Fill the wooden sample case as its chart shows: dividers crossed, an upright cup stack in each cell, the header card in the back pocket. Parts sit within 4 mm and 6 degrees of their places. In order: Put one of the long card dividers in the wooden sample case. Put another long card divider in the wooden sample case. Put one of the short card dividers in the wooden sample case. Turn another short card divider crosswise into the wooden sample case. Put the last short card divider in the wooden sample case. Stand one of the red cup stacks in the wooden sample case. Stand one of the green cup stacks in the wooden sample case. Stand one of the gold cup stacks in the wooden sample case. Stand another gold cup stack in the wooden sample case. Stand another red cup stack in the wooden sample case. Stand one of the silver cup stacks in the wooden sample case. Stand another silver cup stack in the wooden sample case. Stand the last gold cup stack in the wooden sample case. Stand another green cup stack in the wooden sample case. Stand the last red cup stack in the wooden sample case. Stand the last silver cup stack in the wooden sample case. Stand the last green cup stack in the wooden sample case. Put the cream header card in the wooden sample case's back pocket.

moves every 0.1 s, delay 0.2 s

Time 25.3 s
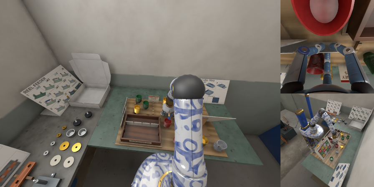C543 R551674377502598517421491560014t500484646i512507647m487508646e535552312

Rt500504500i496498500m504498500
Rt500504500i496498500m500499500
Rt500504501i495498500
Rt500505500m500500499
R500496500t500505499
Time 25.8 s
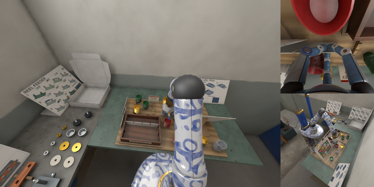C543 R551674377502598517421491560004t500491647i507504647m489506647e535552312

R500490500t500511493i485491489m516491491
R499479500t500521485i472483475m529484478
R496469498t500528477i464479462m536479466
R488458494499500500500t500527479i465480464m535480467
R479448490i466480465
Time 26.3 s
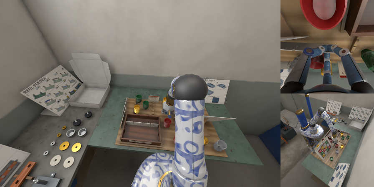C543 R551668377502598517421491560000t500494646i505503646m491505646e535550310

R467437485498500500500
R458430479497500500500
R451431475496500500500
R447438474496500501500
R445448473495500501500
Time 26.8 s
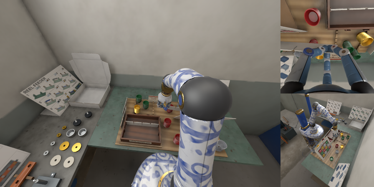C543 R535637369502599515420493560000t500495645i504503646m491505645e531539290

R444459473495500501500
R443475473496500500500
R443491473496500501500
R444511472496500501500
R445529473496500501500
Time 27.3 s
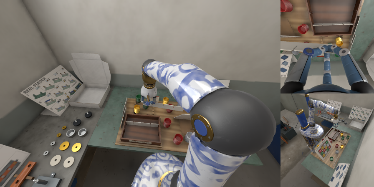C543 R507616355502600510421496561000t500495645i504503646m491505645e531535274

R449545476496500501500
R456555478497500501500e473507515
R467559483498500501500
R477558488
R488551494
